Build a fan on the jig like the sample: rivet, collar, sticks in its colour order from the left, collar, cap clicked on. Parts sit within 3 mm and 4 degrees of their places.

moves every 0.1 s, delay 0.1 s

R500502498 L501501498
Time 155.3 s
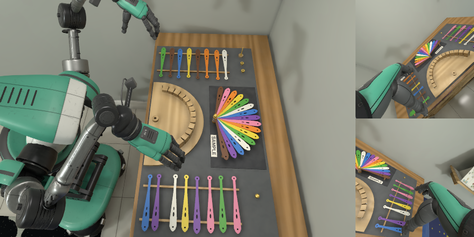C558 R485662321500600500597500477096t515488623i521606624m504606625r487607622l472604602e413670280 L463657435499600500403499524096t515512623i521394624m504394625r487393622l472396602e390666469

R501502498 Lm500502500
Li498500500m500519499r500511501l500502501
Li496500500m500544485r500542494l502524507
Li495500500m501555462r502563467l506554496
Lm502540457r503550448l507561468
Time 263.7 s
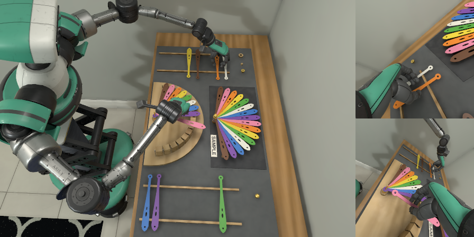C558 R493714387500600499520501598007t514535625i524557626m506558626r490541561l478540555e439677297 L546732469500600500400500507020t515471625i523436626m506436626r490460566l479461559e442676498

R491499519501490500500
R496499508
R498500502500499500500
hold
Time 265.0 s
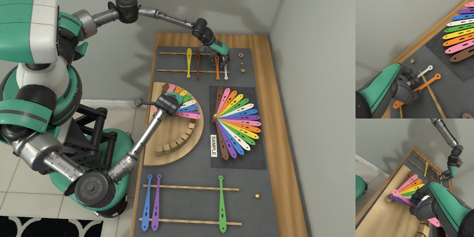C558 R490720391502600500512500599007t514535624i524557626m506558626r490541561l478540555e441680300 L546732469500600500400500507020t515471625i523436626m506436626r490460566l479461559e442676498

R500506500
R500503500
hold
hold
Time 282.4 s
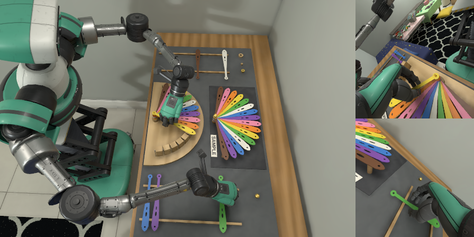C558 R539735311500600500600500500021t515529625i524565626m506565626r490541566l479539559e432680290 L486725385497600502544500590008t514468626i524446626m506443626r490459561l478461555e454680472

R500505500t500503500i500496500m500496500 Lt500502500i500498500m500498500
Rt500506500i500494500m500494500 Lt500502500i500497500m500497500
Ri500494500 Lt500505499i500493500m500495500
Rt500505500i500493500m500493499 Lt501506499i500491500m500494500r500500502l501500502
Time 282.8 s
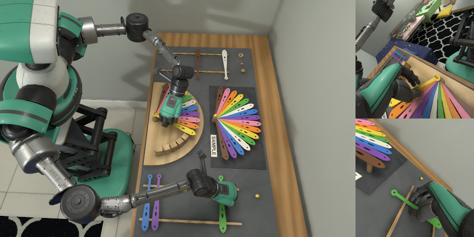C558 R539736311501600500600499500012t515534625i524560626m506561626r490541566l479539559e433680290 L486725385497600502544500590015t514471625i524442626m506440625r490459562l478461556e454680473

Rt500505500i500494500m500493499 Lt501503499
R498502500500501501500t500501499i500493499m500493499 Lt501499500i500497500r500501503
Rt501504499i499496499m500498499 Lt500497500r500500502l500500502
Rt501507498i498496498r500500498l500500498 Lr500500502
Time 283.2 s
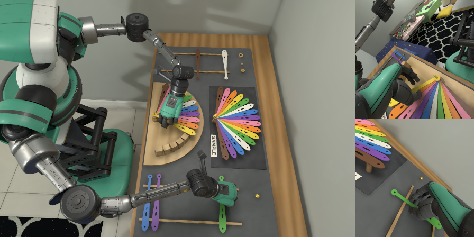C558 R539736311501600500600499499008t515533625i525556627m506557626r490541566l479539559e433680290 L486725385497600502544500590022t515472625i524436626m506435626r490460565l479461558e454681473

R499503500r500500497 L500499500r500500501
Rt500506498l500500497 L500495500500500499500t500499500
Rm500497499r500500497 L501490500
L504488504500497500500
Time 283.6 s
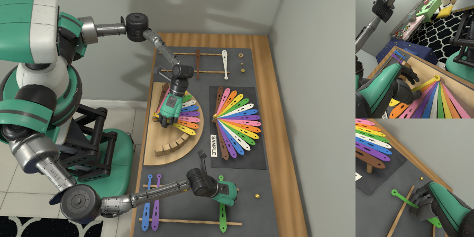C558 R539736311501600500600499499008t515535625i524557626m506558626r490541562l478539556e433680290 L486723385498600502544499590020t515471624i524436626m506435626r490460566l478461559e454680473

R499502499 L509490510500493500500e497492510
R499498499r500501499l500501499 L519494523500485500500e493493521
R498492501500499501500 L528497534499477500500e489495529
R494478508500497500500 L535500544499471500500
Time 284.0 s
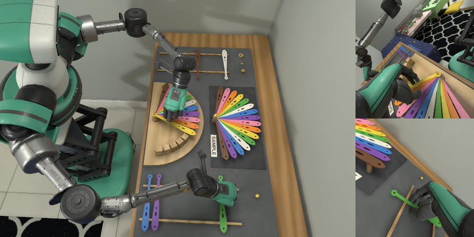C558 R539735311500600500600500500007t515535624i524556626m507558626r490541561l478540555e432680290 L493721393497600501525500597020t515471624i524436626m506435626r490460566l478461559e452677480

R487464517500494500500 L539499548500469499500
R478456530500489500500 L540500549500468499500
R470456541500485500500 L540499549500467499500
R465467549500482500500 L540499549500467499500e487493521
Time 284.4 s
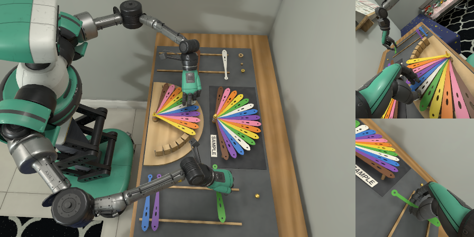C558 R531719322501600500599499514007t515535624i524556626m507558626r490541561l478540555e428675286 L510721413498600499480500598020t515471624i524436626m506435626r490460566l478461559e446677492

R463480552500481501500e491492492 L540499549500468499500e489491517
R462491552501481501500e494495495 L540500549500468499500
R462497552501481501500 L541500549501467499500
R462500552501480501500i500498499m499497498 L540499549501467499500
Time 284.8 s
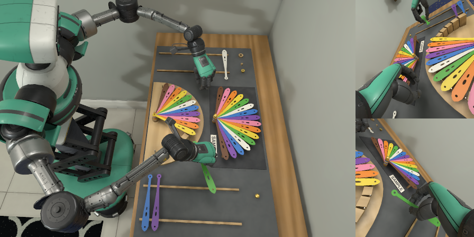C558 R516714343501600500592499539007t515535624i524556626m507558626r490541561l478540555e425673283 L526721433499600499439500579020t515471624i524436626m506435626r490460566l478461559e442674497

R462501553500480501500 L540499548501468499500
R462500553500481501500 L541499549501468499500
R463500553501481501500e509499507 L540502548501468500500
R464500551501481501500 L539511547501468500500
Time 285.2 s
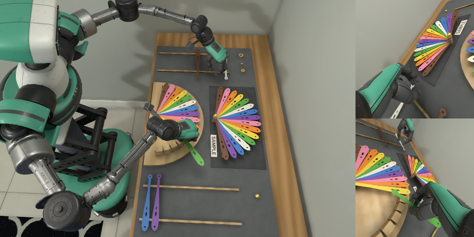C558 R501714365500600499578500562007t515535624i524557626m506558625r490541561l478540555e428674285 L543721453499600499410500544020t515471624i524436626m506435626r490460566l478461559e443672495

R465500548501482500500 L537520543501470499500
R471499539500485500500 L530526534501476499500e513505479
R479500529500489500500 L521526524501483499500
R488500517500494501500 L511517512501491499500
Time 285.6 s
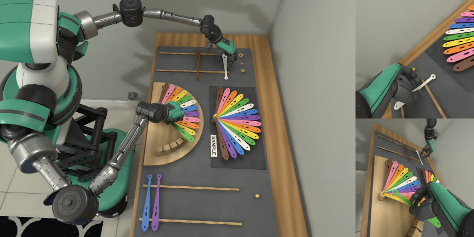C558 R489714381501600499563500578007t515535624i524557626m506558625r490541561l478540555e432674289 L555730468500600499401500510020t515471624i524436626m506435626r490460566l478461559e448674488

R494500507 L504509503
hold
R500499500501500500500
R500500500
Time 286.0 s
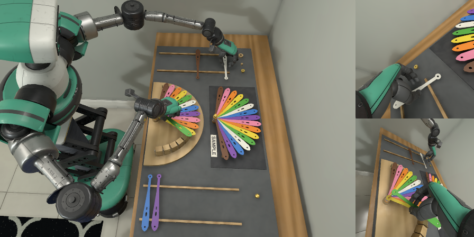C558 R488714383500600500562500579007t515535624i524557626m506558625r490541561l478540555e433674290 L556732469500600500400500507020t515471624i524436626m506435626r490460566l478461559e449675486

L500500500
hold
hold
R499501499
R499502499500499500500
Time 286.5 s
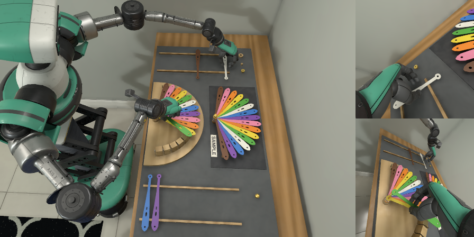C558 R488714383500600500562500579007t515535624i524557626m506558625r490541561l478540555e433674290 L556732469500600500400500507020t515471624i524436626m506435626r490460566l478461559e449675486

R499506499
R499510500500499500500
R498513500500499500500
R499513500
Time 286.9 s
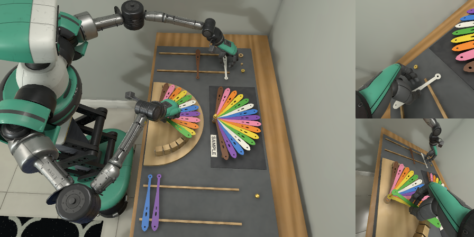C558 R487718383500600500560500580007t515535624i524557626m506558625r490541561l478540555e432676289 L556732469500600500400500508020t515471624i524436626m506435626r490460566l478461559e449675486

R499510500
R500506500
hold
hold
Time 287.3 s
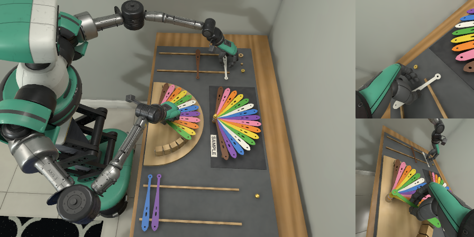C558 R487721383500600500560500580007t515535624i524557626m506558625r490541561l478540555e432677289 L556732469500600500400500508020t515471624i524436626m506435626r490460566l478461559e449675486

hold
R500501500501500501500 L499500500
R500502500 L499502500
R500504500501500501500 L500506500
R500506500t500504499i500498500m500498499 L500510500
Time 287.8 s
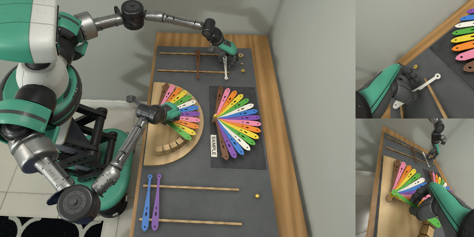C558 R487722383499600501560500580007t515535624i524557626m506558625r490541561l478540555e432678289 L556733469500600500400500508020t515471624i524436626m506435626r490460566l478461559e449676486

R500505500500500501500t500501500i500499500m500499500 L500512500
R500502500t500499500i500501500m500501500 L500511500
R499501500t500499500 L500508500
Rt500498500i500503500m500503500 Lt500497500i499504500m500504500
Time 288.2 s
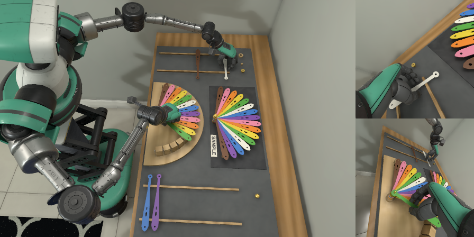C558 R487723383498600501560500580009t514533625i524557626m506558625r490541561l478540555e432678289 L556737469500600500400500508020t515471624i524436626m506435626r490460566l478461559e449678485

Rt500498500i500503500m500503500 L499502500t500495500i499507500m500506500
Rt500496500i500508500m500506500r500500501l500500501 Lt500495500m500506500
Ri500508500m500506501r500499503l501499502 Lt500494500i500507500m500506500
Rt501498500i500508500m500506501r500499504l501499503 L501502501t500493499i500507499m500506499
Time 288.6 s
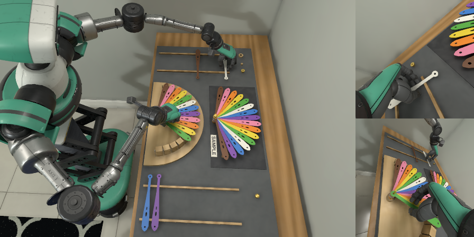C558 R487723383498600501560500580017t514530625i524562625m506562625r490541561l477540556e432679289 L556738469500600500400500508012t515469625i523442626m506441626r490460566l478461559e449678486

Ri500502500l501499503 Lt500492499i500507499m500506499
Ri500499500m501504501r500500502l501500502 Lt500491499m500506499
Rr500500501 Lm500504500
Ri500498500r500500501 Lt500490499
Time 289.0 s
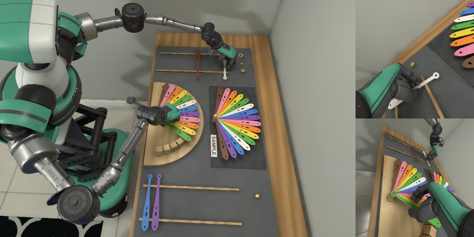C558 R487723383498600501560500580021t515529625i524566625m506565625r490540565l478539559e432679289 L556737469500600500400500508004t515466626i524447626m507447626r490460566l478461559e449678485

Lt501492498i500502499m499501499
R501500500t500501500m500500501 L500503500t501490497i499504499m499504498r500500497l501499498
R500495499i500499500 Lt501490497
R500488496500502500500m500499500 Li499504499r500500497l501500497
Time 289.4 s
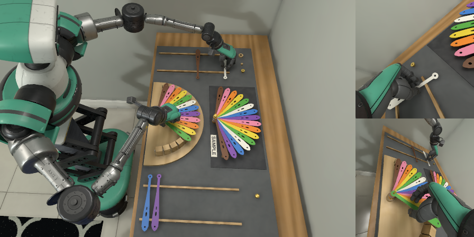C558 R487723383498600501560500580020t515529625i524564625m506565625r490540566l479539559e432678289 L556737469500600500400500508001t515464626i524449626m506448626r490460564l479461558e449678485

R497483485500506500500 Lr500500497l500500498
R494483472500511500500e479489480 L500502500r500499498l500500498
R491489457500516500500m500499500e466490472 L500499500
R488495446500520500500e456492470 L499492500
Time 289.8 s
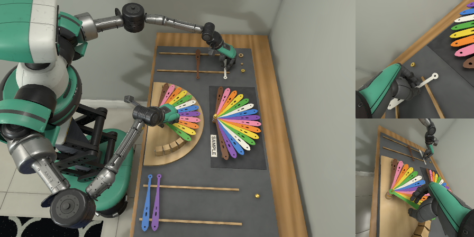C558 R485717375499600502568500573019t515530625i524563625m506564625r490540566l479539559e424675282 L556737469500600500400500508003t515465626i524448626m506446626r490459561l479460556e449678485

R487499440499522500500 L497477498500501500500
R485500439499523500500 L494463494500504500500
R485500439499523500500 L486455483500512500500
R486500439499524500500 L478457473500521500500
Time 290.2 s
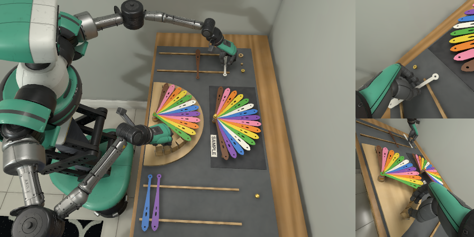C558 R480717351499600502588500548019t515530625i524563625m506564625r490540566l479539559e402673271 L555727467500600500401500511005t515467626i524447626m506445627r490459561l479460555e447673489

R486504439499523500500 L470467464500528500500e488488519
R486511439499523500500 L465480459500533500500
R487522443499521500500 L463492455500535500500
R489531450499519500500 L463498454500535501500
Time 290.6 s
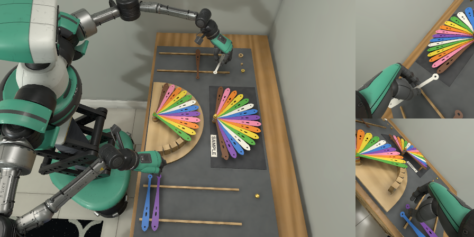C558 R474720325501600501599499517019t515530625i524563625m506564625r490540566l479539559e380670268 L542716453501600501413500549005t515467626i524447626m506445627r490459561l479460555e443671496

R492529465499514500500 L463501454500535501500
R495521479499508501500 L462501454500535501500
R498511491499503500500 L462501455499535501500e505504494
R500504497499501500500 L462501455499535501500e507503490
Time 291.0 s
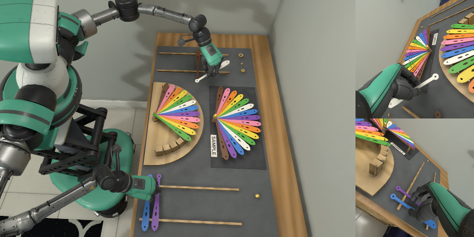C558 R471730312500600500600500500019t515530625i524563625m506564625r490540566l479539559e374669268 L527715434501600501446500584005t515467626i524447626m506445627r490459561l479460555e443673496

L463501454500535501500e510504485
L463500453500535501500e512505481
L462501454500535501500e514505478
L463500455499535500500e514504475
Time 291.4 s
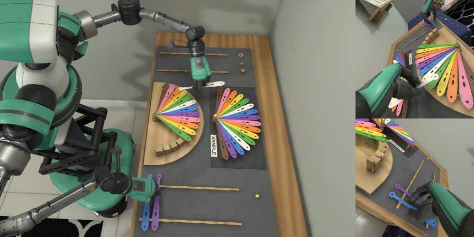C558 R471731312500600500600500500019t515530625i524563625m506564625r490540566l479539559e374669268 L512716416500600501492499600005t515467626i524447626m506445627r490459561l479460555e448675489

L463500455500535500500e515503470
L463500455500535501500e515502466
L463501455500534501500e515502462
L464500456500534501500e513501460
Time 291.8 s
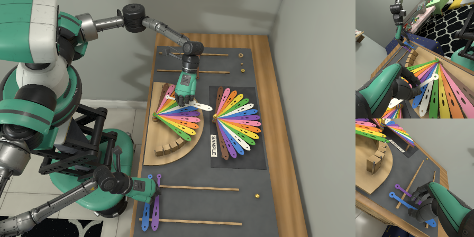C558 R471731312500600500600500500019t515530625i524563625m506564625r490540566l479539559e374669268 L497716398500600500541500591005t515467626i524447626m506445627r490459561l479460555e454676476

L467500460500531500500
L471500466500526500500
L481500477500517500500
L490500488500509501500
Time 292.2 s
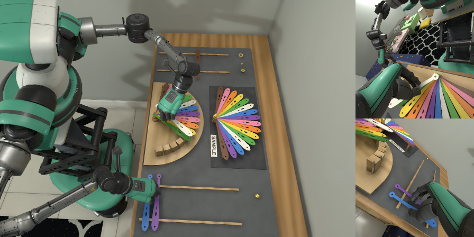C558 R471731312500600500600500500019t515530625i524563625m506564625r490540566l479539559e374669268 L484716382500600500574500568005t515467626i524447626m506445627r490459561l479460555e457676462

L496500496
L499499499500501500500
hold
hold
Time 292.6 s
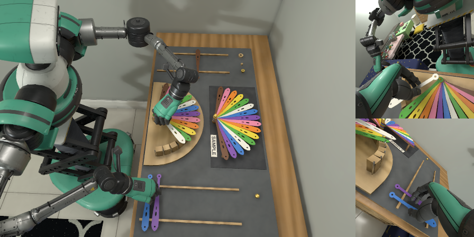C558 R471731312500600500600500500019t515530625i524563625m506564625r490540566l479539559e374669268 L483716380500600500577500564005t515467626i524447626m506445627r490459561l479460555e457676460

hold
L499500501500499500500
L499501501500498500500
L499503502501496501500
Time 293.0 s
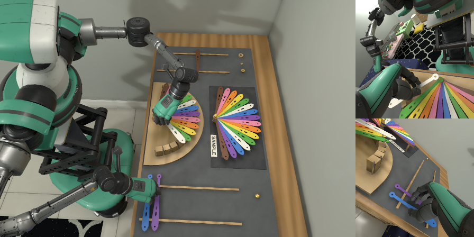C558 R471731312500600500600500500019t515530625i524563625m506564625r490540566l479539559e374669268 L483716380500600500576500565005t515467626i524447626m506445627r490459561l479460555e457676461

L499506502501495501500
L499510502501496501500
L499512501501497501500
L499511500
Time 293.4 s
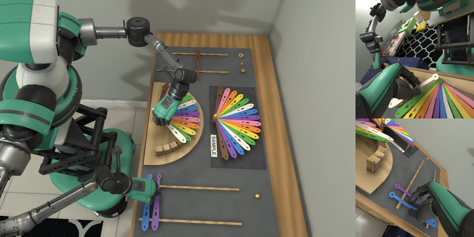C558 R471731312500600500600500500019t515530625i524563625m506564625r490540566l479539559e374669268 L482719381498600502573500569005t515467626i524447626m506445627r490459561l479460555e457678462

L499509500
L500505500
hold
hold
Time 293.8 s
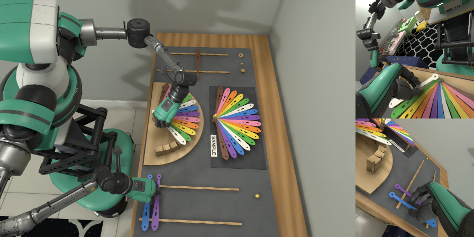C558 R471731312500600500600500500019t515530625i524563625m506564625r490540566l479539559e374669268 L482722381498600502572500569005t515467626i524447626m506445627r490459561l479460555e457679462

hold
R500501500 L499500500500501499500
R500502500
R500505500 L499501499499502500500
R500509500 L499502499499502500500
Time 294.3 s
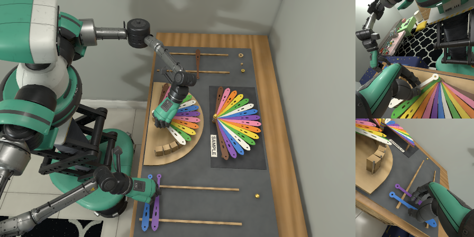C558 R471731312500600500600500500019t515530625i524563625m506564625r490540566l479539559e375669268 L482722381499600502573499568005t515467626i524447626m506445627r490459561l479460555e457679462

R500512500 L499503499
R500512500 L499504500t501491498i499505499m500505498r500500499e500498500
R500509500 Lt500497499i500502499m500502499r500500499
R500505500t500504500i500497500m500497500 Lt500501500i500499500m500499500r500500501
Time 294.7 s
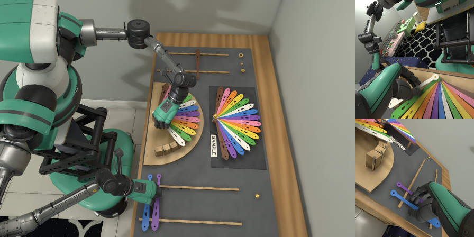C558 R472736312500600500600500500019t515530625i524563625m506563625r490540566l479539559e376669268 L482724381499600501574500567006t515467626i525447626m507445627r490459561l479460555e457679462

Rt500506500i500495500m500495500 Lt500501500r500500501
Rt500506500i500495500m500495500 Lt500501500i500497500m500498500
Rt500508499i500495500m500495500 Lt500502500i500497500m500497500
Rt500509499i500495500m500495500 Lt500504499i500492500m500495499l500500501
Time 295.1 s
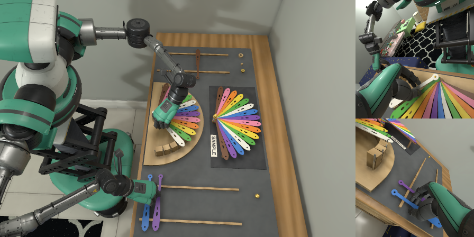C558 R471736312500600500600500500012t515532625i524559625m506559625r490540566l479539559e376669268 L482724381499600501574500567010t514470626i525445626m507443627r490459562l479460555e457679462

Rt500509499i500494500m500495500 Lt500505499i499490500m500491499r500500502l500500502
R501503499t500505499i500494500m500499500 Lt501502498i499492499m500494499l500501502
Rt501509498i499498499m500498499 Lt501499499i499496499r500501503l501501502
Rt501510497m500498498r500500498l500500498 Lr500500502l500500502
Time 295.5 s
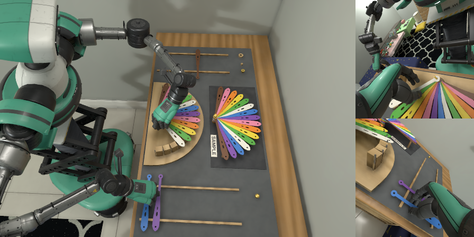C558 R471736312500600500600500500008t515532626i525554627m507556626r490540566l479539559e376670268 L482724381499600501574500567022t515473625i524436626m507435626r490459563l478461557e457679462

Rr500500497 L501499500t500498500r500500502l500500502
Rl500500497 L501497500
Rr500500497 L502492503500498500500i500501500
R501502499 L504489508500494500500
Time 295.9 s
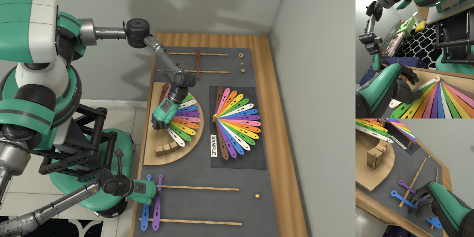C558 R471736312500600500600500500008t515532626i524555626m507556625r490540563l479539557e376670268 L482723381499600501574500567021t515471625i523435625m507435626r490459566l478461559e457679462

R501500499 L510491520500485500500
R501494501 L515495531500477500500
R503480509500498499500r499501499l500501499 L518498540500471500500
R504465519500496499500 L519499545499467500500e481497551
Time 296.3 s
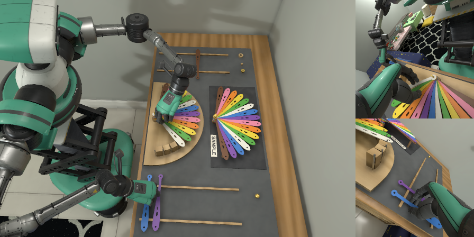C558 R472735312500600500600500500007t515534625i524556626m507557625r490540561l478539556e376669268 L486720390499600501556500583020t515471625i523436625m507435626r490459566l478461559e453678476

R505457535500492500500 L520500547499466500500e477495550
R507457549500489500500 L520500547500466500500
R510466558500486501500 L521500546500466500500
R511478561500485500500e555506507 L521500545500465500500
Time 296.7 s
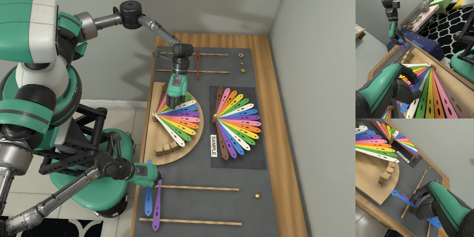C558 R474718328501600500599499512007t515534625i524556626m507557625r490541561l478540555e388671268 L494720409499600500511500599020t515471625i523436625m507435626r490459566l478461559e443677495

R511490562500485500500e558503512 L520499545500465500500
R510496562500485500500 L520499546500466499500
R511499562500485500500 L520499546500466499500e475492524
R511499561500486500500 L520499546500466500500
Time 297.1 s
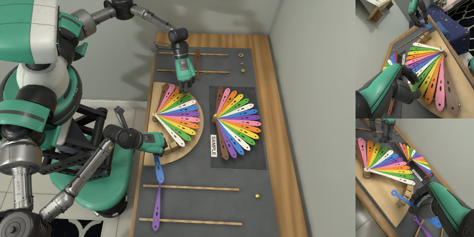C558 R479714353500600500594500533007t515534625i524556626m507557625r490541561l478540555e412672275 L503720427500600500463500593020t515471625i523436625m507435626r490459566l478461559e432675507

R509501557501487500500 L519499545500466500500
R508501549501488500500 L520501546500466500500
R506500534501492499500 L520500545500466500500
R503500519500496499500 L520501545501465500500
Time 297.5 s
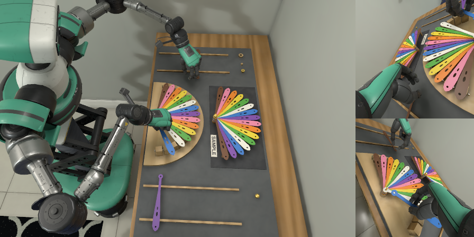C558 R482714376499600499587501550007t515534625i524556626m507557625r490541561l478540555e429674286 L511720446500600499424500565020t515471625i523436625m507435626r490459566l478461559e425673513

R501500507 L519508545501465500500
R500499502501499500500 L519516543501467500500
Rt499507498i499496499m499496499l501500500 L516526537500472500500e500502500
L513529528500479499500
